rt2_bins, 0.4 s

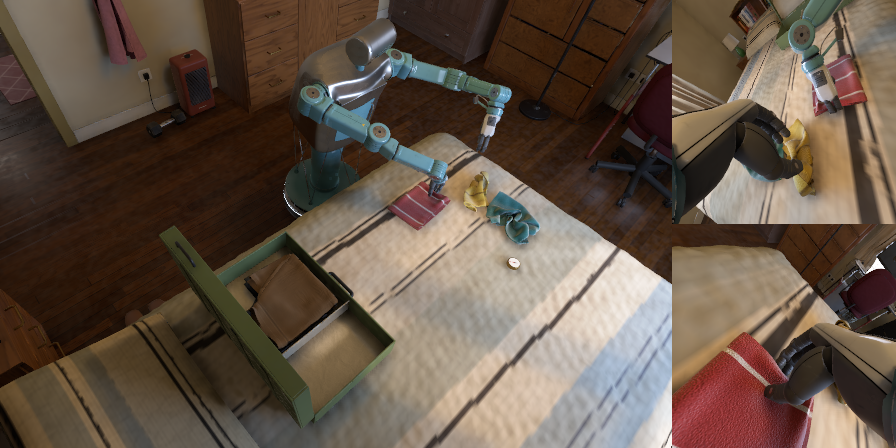R 621 94 16, 1 -9 -100, -7 99 -9, 28, tips 15 17 125, 21 63 125, 4 58 126. L 651 295 206, 0 -1 -100, -57 82 -1, 40, tips 15 -20 124, 21 -74 125, 4 -74 125. Base. Camera 1217 -1179 1409, -42 45 -79, 67 74 7

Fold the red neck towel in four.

0 128 128 128 128 128 128 203 128 128 128 128 123 128 128 122 128 128 128 128 128 128 128 149 128 128 128 128 128 128 128 128 128 128 128 128
